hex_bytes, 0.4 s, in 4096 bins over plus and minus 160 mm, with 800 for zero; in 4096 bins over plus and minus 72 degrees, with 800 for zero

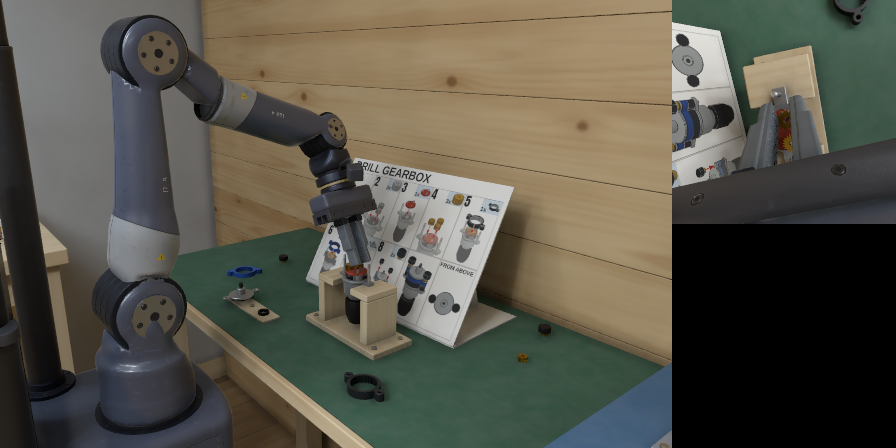R 38 341 964, 28 91 -31, -74 0 -67, 13. Base. Camera 492, 0 28 96, 100 1 0

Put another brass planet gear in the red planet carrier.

7D97FB862800800800FFB800800800
